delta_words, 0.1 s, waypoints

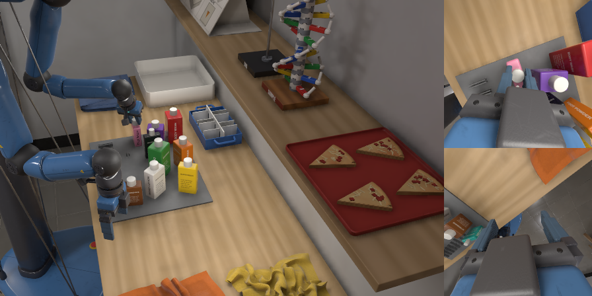R -270 939 895, 0 100 0, -18 0 -98, 94. L -324 1011 1551, 8 89 45, 98 0 -19, 26. Base. Camera 1133, 2 59 81, 100 -4 0

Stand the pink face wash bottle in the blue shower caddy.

R right 0 L up 10 cw 1 close 26 B500500499
